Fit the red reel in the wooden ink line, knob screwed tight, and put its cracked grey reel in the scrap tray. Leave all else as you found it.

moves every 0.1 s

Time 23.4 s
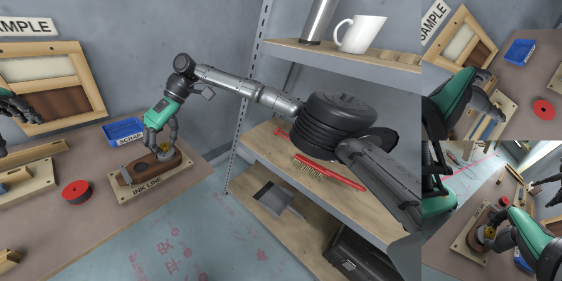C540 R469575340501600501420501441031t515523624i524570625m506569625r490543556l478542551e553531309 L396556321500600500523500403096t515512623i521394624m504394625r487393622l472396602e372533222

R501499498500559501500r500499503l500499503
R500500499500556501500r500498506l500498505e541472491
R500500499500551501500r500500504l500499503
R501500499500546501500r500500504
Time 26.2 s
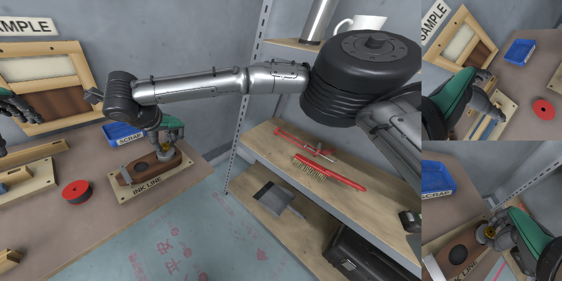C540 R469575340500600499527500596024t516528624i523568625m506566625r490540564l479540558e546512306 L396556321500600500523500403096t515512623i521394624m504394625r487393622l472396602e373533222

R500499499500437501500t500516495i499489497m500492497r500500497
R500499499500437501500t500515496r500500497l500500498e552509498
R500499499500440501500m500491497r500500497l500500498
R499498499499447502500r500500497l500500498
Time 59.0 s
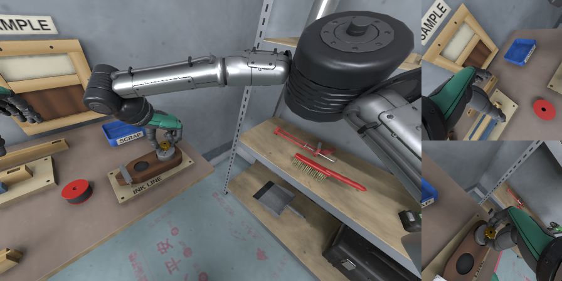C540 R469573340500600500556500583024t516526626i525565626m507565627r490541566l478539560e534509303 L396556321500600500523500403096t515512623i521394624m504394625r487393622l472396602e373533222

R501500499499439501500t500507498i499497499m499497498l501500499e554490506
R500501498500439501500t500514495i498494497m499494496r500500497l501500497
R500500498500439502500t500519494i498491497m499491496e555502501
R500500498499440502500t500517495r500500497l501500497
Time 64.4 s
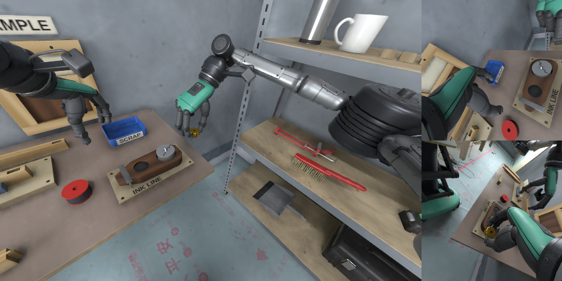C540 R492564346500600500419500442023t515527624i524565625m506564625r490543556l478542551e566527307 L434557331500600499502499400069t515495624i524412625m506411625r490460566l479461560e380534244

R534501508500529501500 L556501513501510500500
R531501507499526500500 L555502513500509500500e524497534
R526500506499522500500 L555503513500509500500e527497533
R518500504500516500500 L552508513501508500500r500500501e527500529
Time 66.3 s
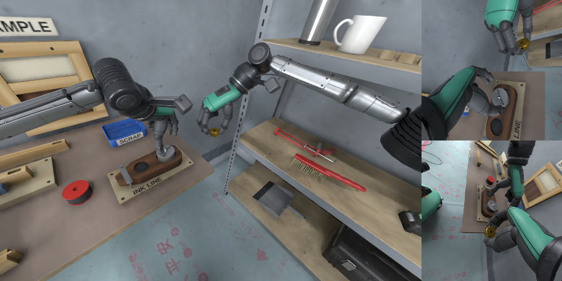C540 R505565349500600500402500478023t516527624i524565625m506564625r490543556l478542551e587528300 L469571340500600500482500402069t515495624i524412625m506411625r490460566l479461560e398539265

L496520496
L496524496
L498521498
L500513499
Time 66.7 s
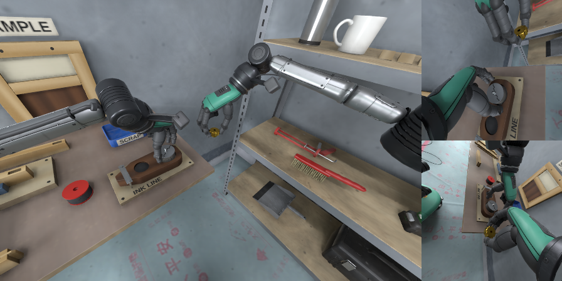C540 R505565349500600500402500478023t516527624i524565625m506564625r490543556l478542551e587528300 L468580339500600500482500402069t515495624i524412625m506411625r490460566l479461560e397543263

L500505500500499500500
L500500500
hold
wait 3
L500499499
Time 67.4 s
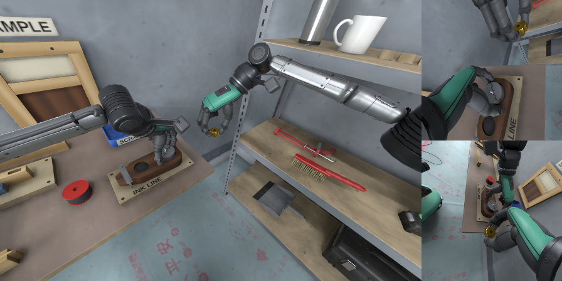C540 R505565349500600500402500478023t516527624i524565625m506564625r490543556l478542551e587528300 L468581339500600500483500402069t515495624i524412625m506411625r490460566l479461560e397544263

Le499496500
hold
L500499500
hold
Lt500494500i500506500m501506500
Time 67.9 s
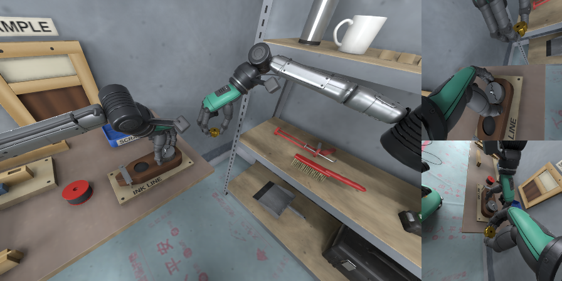C540 R505565349500600500402499478023t516527624i524565625m506564625r490543556l478542551e587528300 L468581339500600500482500402068t515495624i524412625m506412625r490460566l479461560e397543263

Lt500489500i500511500m501511500
Rt501517495 Lt500488500i500512500m500512500
Lt500489500i500512500m500512500
Lt500501500i500501500m500501500
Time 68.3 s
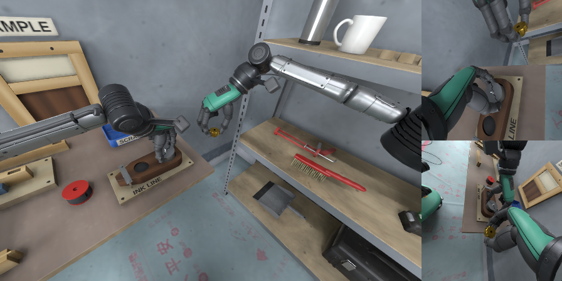C540 R505565349500600500402499478023t515527624i524565625m506564625r490543556l478542551e587528300 L468581339500600500483500402049t515486625i524423626m507422626r490460566l479461560e397543263

Lt500495499i499502499m500502498r500499499l500500499
Lt501487498i499505499m500505498r500500497l501500497
Lt501483497i499508499m500508498
L500493499r500500497l501499497
L500482499t501483498i499510499m500510498r500500497
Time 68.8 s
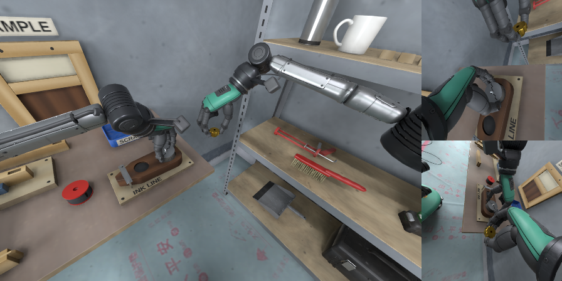C540 R505565349500600500402500478023t515527624i524565625m506564625r490543556l478542551e587528300 L468580339500600500483500402047t516484624i524422625m507422625r490460563l479461556e397543263

L499469500i499511499r500500497l500500498
L498459501r500500497l500500498
L488461508r500500497l500500498
L474476519500498500500
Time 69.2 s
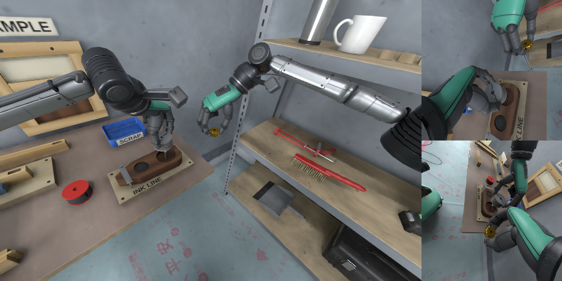C540 R505565349500600500402499478023t515527624i524565625m506564625r490543556l478542551e587528300 L466566340500600501482501402047t515485625i524423626m507423625r491460560l479460554e397537264

L461492528499495500500t501482497i499509498r499499498l500499498e496494497
L457501531500493500500e496496497
L457503531500493500500
L457504531500493500500r500499499l500499499
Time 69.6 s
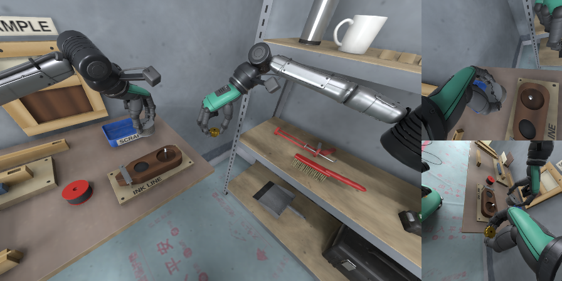C540 R505565349500600500402500478023t515527624i524565625m506564625r490543556l478542551e587528300 L450565352500600499491499400047t515485625i524424625m507423625r490459558l479459552e396535263

L457504531501492500500
L457505531501492500500
L458507530501492501500r500499499
L461512528501492501500
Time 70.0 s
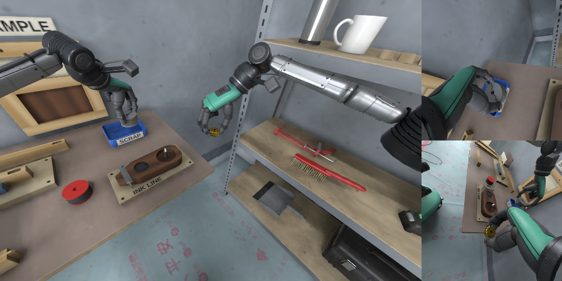C540 R505565349500600500402500478023t515527624i524565625m506564625r490543556l478542551e587528300 L432567365500600499501499400047t515485625i524424625m507423625r490458557l478458551e398536265

L469518522501493501500
L481524514500494500500
L491521507e502505501
L498511502
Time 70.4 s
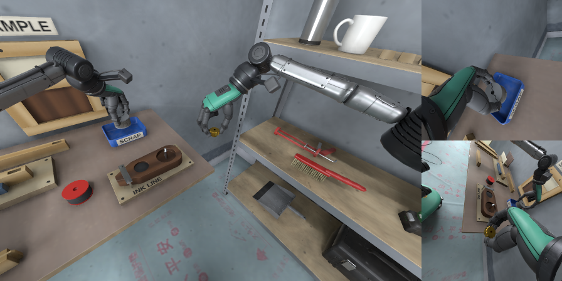C540 R505565349500600500402500478023t515527624i524565625m506564625r490543556l478542551e587528300 L422576372500600499510499400047t515485625i524424625m507423625r490458556l478458551e401538267

L500501500501499501500
hold
L500499499
hold
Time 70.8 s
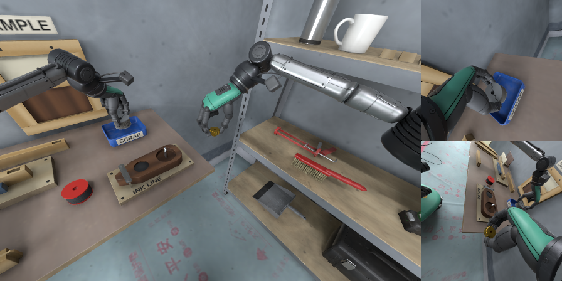C540 R505565349500600500402499478023t515527624i524565625m506564625r490543556l478542551e587528300 L422576372500600500510500401047t515485625i524424625m507423625r490458556l478458551e400538267

L500504500
L499511501
L498517501
L498521501
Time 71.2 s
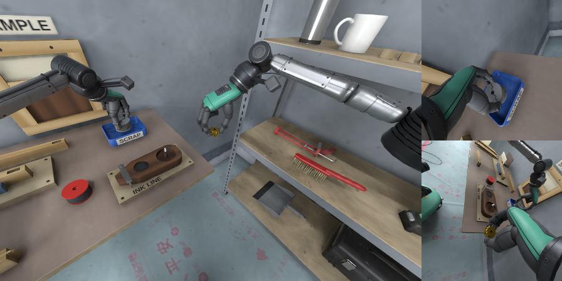C540 R505565349500600500402499478023t515527624i524565625m506564625r490543556l478542551e587528300 L422580372499600500510500401047t515485625i524424625m507423625r490458556l478458551e401540267

L498519501
L499516500
L500509500
L500504499
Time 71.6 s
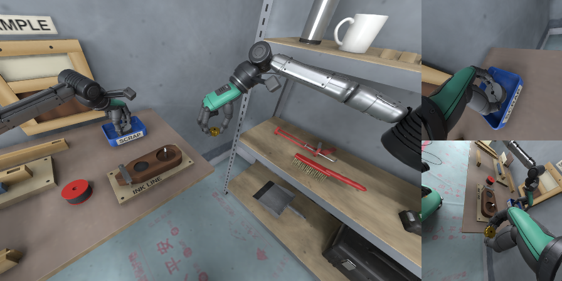C540 R505565349500600500402500478023t515527624i524565625m506564625r490543556l478542551e587528300 L421587372499600500510500401047t515485625i524424625m507423625r490458556l478458551e401543267

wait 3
Lt500491499i499504500m500504500
Lt500501500i500501500m500501500
Li500499500m500499500
Lt500501500i500498500m500498500
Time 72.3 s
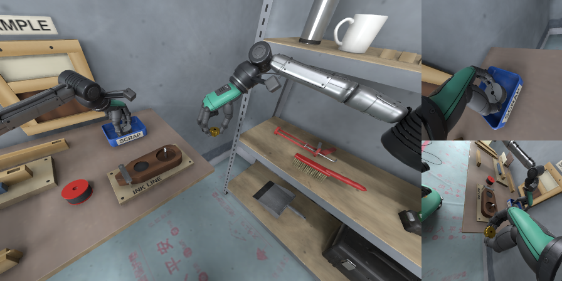C540 R505565349500600500402499478023t515527624i524565625m506564625r490543556l478542551e587528300 L421587372499600500510500401051t515487625i524422625m507422625r490458556l478458551e401543267

Lt500501500m500497500
Lt500502500i500497500m500497500
Lt500504500i500495500m500496500r500500503l500501501
Lt500503500r500501504l501502505
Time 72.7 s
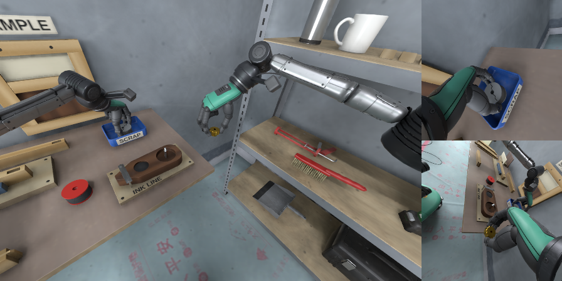C540 R505565349500600500402500478023t515527624i524565625m506564625r490543556l478542551e587528300 L421587372499600500510500401058t515490625i524418625m507417625r490458558l478459552e401543266

Lt500501500r500503504l500501504
Lr500501505l500501503
L500493500r500500504l500500502
L500481500r500499503
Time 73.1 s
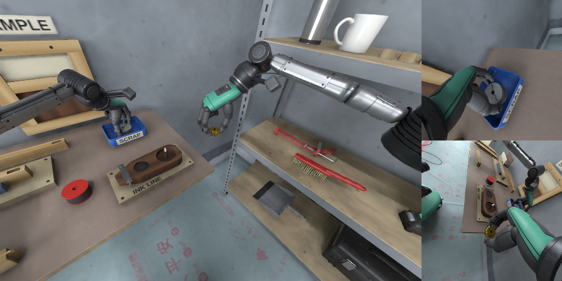C540 R505565349500600500402500478023t515527624i524565625m506564625r490543556l478542551e587528300 L421585372500600500510500401059t515490625i524416625m507416625r490460564l478460556e401542266

L500467495r500500502l500500502
L500456487500499500500r500500502e489481493
L499460469500497500500l500500502
L497476447500496499500l501500501
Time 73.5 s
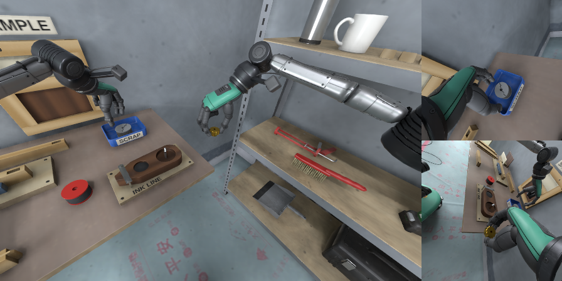C540 R505565349499600499402499478023t515527624i524565625m506564625r490543556l478542551e587528300 L421570364499600500513500401059t515490625i524416625m507416625r490459566l478460559e396536263

Rt501517495i498490498m500493498 L496492432500496499500l501500501
L496499426499496499500e461501447
L497501425499496500500e467498445
L497501425499496500500e472496443
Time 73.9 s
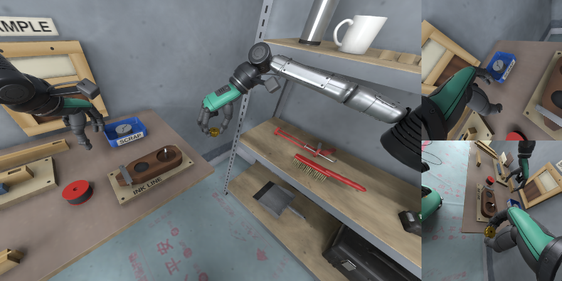C540 R505565349500600500402499478023t515527624i524565626m506565626r490543556l478542551e587528300 L420570334500600502519502402059t515490625i524416625m507416625r490459566l479460559e380537242

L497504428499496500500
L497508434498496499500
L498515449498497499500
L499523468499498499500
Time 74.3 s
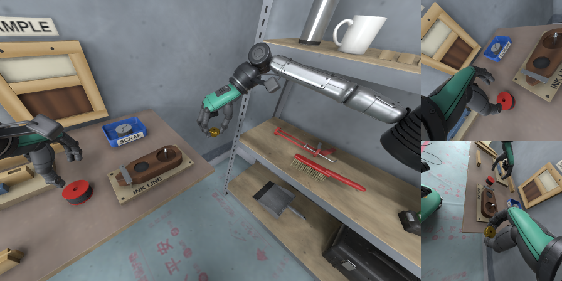C540 R505565349500600500402499478023t514527624i524565626m506565626r490543556l478542551e587528300 L419574310500600501524501403059t515490625i524416625m507416625r490459566l479460559e372536221

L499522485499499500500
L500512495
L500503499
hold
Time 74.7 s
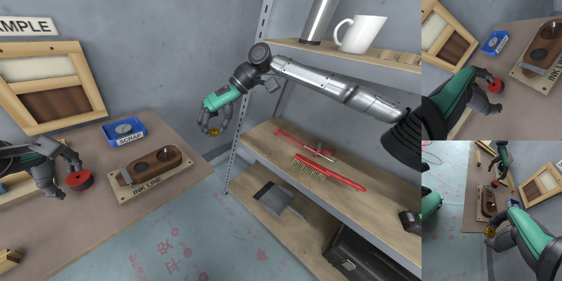C540 R505565349500600500402499478023t514527624i524565626m506565626r490543556l478542551e587528300 L419578308500600500524500403059t515490625i524416625m507416625r490459566l479460559e372537217

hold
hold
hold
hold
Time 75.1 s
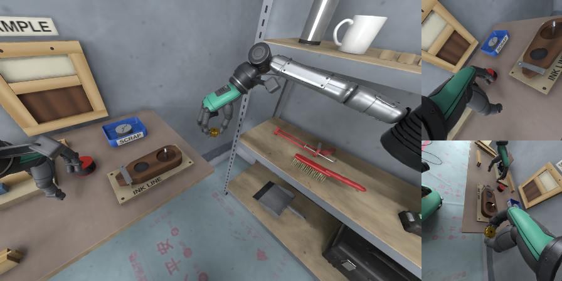C540 R505565349500600500402500478023t514527624i524565626m506565626r490543556l478542551e587528300 L419578308500600500524500403059t515490625i524416625m507416625r490459566l479460559e372537217

hold
L496500510t500505500i500495500m500495500
L491501520
L488502527
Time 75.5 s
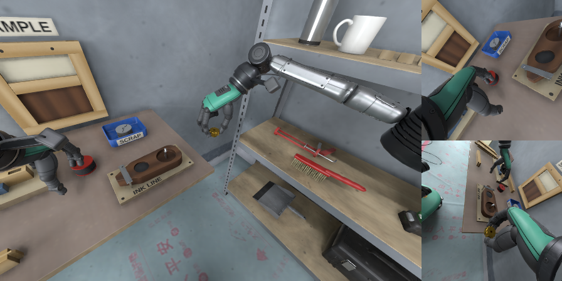C540 R505565349500600500402500478023t514527624i524565626m506565626r490543556l478542551e587528300 L416579313500600500524500403068t515494625i524412625m507412625r490459566l479460559e372538219

L488503528
Rt503517495i498490497m500492497 L490509524
L493517517e502504509
L496522509500499500500e501503505
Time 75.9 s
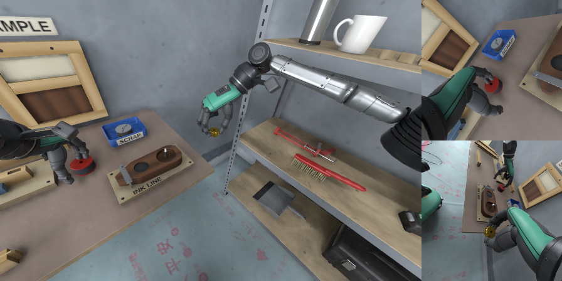C540 R505565349500600500402500478023t515527624i524565626m506565626r490543556l478542551e587528300 L412584322500600500524500403069t515495625i524411625m507412625r490459566l479460559e374540225

L498521503
L500515499
L500515498m500497501
hold
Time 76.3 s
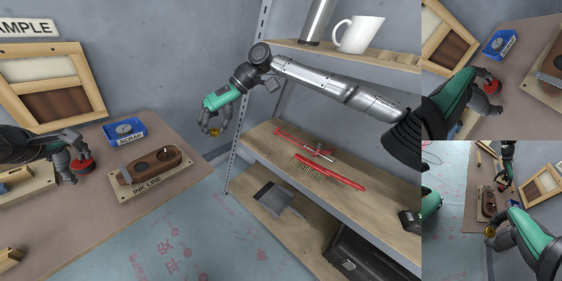C540 R505565349499600500402499478023t515527624i524565626m506565626r490543556l478542551e586528301 L412585324499600504525504403068t515495625i524412625m506413624r490459566l479460559e373540226

Lm500497502
L499512498
L499504498m500495502
L499495500
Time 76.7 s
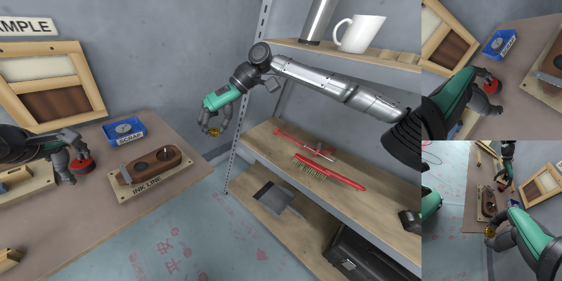C540 R505565349500600500402499478023t515527624i524565626m506565626r490543556l478542551e586528300 L412584323499600502525502403069t515495625i524411625m506412625r490459566l479460559e373540225

L496488506
L494483512
L493487515m500501500
L493494516m500502499
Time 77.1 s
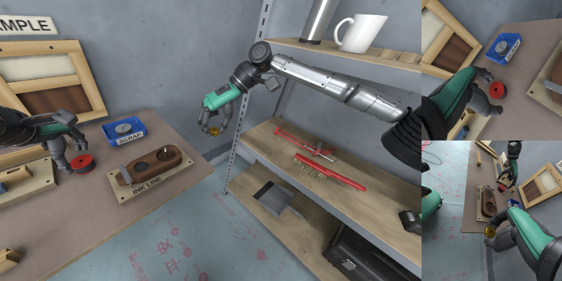C540 R505565349500600500402500478023t515527624i524565626m506565626r490543556l478542551e587528300 L410580327500600500525500403070t515495625i524411625m506409626r490459566l479460559e374539229

L495500510
L498500504
hold
hold
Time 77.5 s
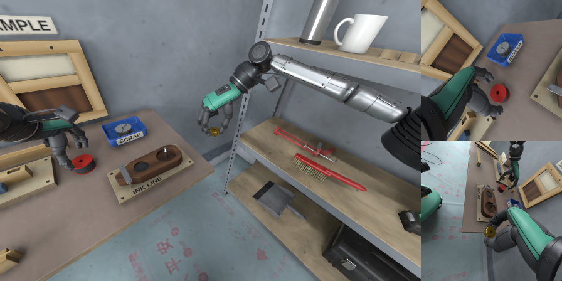C540 R505565349500600500402500478023t515527624i524565626m506565626r490543556l478542551e587528300 L409580329500600500525500403070t515495625i524411625m506411625r490459566l479460559e375539231

hold
hold
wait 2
L499509502
L498518504
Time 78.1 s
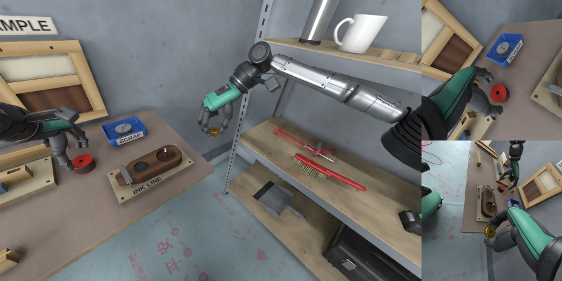C540 R505565349500600500402499478023t515527624i524565626m506565626r490543556l478542551e587528300 L409581330500600500525500403070t515495625i524411625m506411625r490459566l479460559e375540231

L498523504
L499520502
L500512500
hold
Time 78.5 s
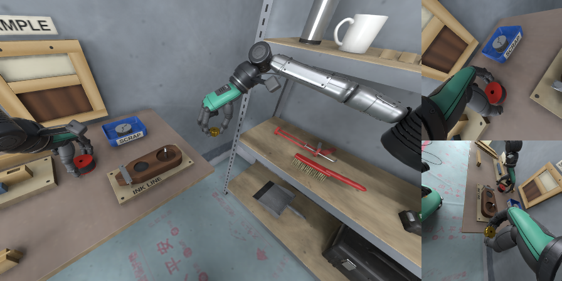C540 R505565349500600500402500478023t515527624i524565626m506565626r490543556l478542551e587528300 L408589331500600500525500403070t515495625i524411625m506411625r490459566l479460559e376542231

Rt501516495
hold
Lt500498500i500503500m500503500
Lt500492500i500509500m500508500
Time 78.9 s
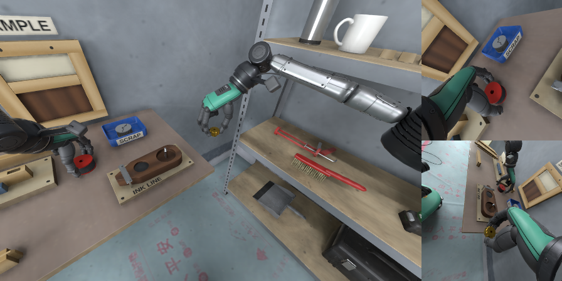C540 R505565349500600500402500478023t515527624i524565626m506565626r490543556l478542551e587528300 L408589331500600500525500403068t515495625i524412625m506412625r490459566l479460559e376542231

Lt500489500i500512500m500512500
Lt500489500i500512500m500512500
L500500500t500490500i500511500m500511500
Lt500498500i499501500m500500499
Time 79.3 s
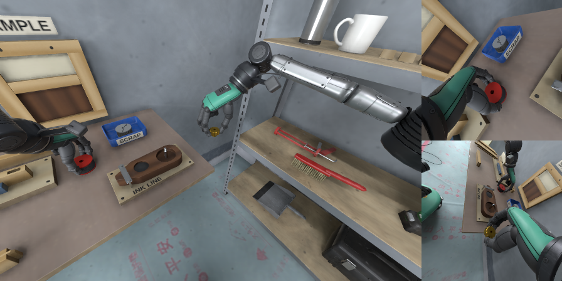C540 R505565349500600500402500478023t515527624i524565626m506565626r490543556l478542551e587528300 L408589331500600500525500403048t515487625i524424626m506424626r490459566l479460559e376542231

Lt501491499i499502499m500501499r500500498l500500499
Lt501483497i499505498m500504498r500500497l500500497
L500498499t501483497i499508498m500506498
L500489499t501483497i499511499m500510498r500500497l501500498
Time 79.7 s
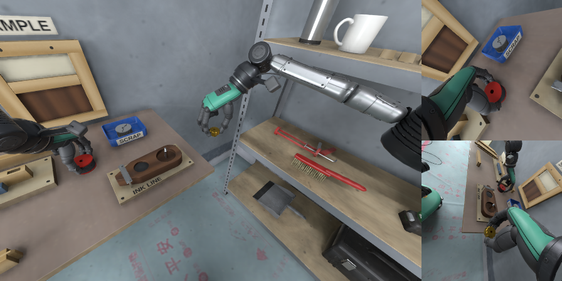C540 R505565349500600500402500478023t515527624i524565626m506565626r490543556l478542551e587528300 L408589331500600500525500403047t515485624i524422625m506423625r490460563l479460557e376542231

L500477500501501500500r500500497l501499498
L502464500501503500500i499511499l501499498e499487501
L506456500500505500500t501482497m500508498r500500497l500500498
L520456502500507500500l500500498
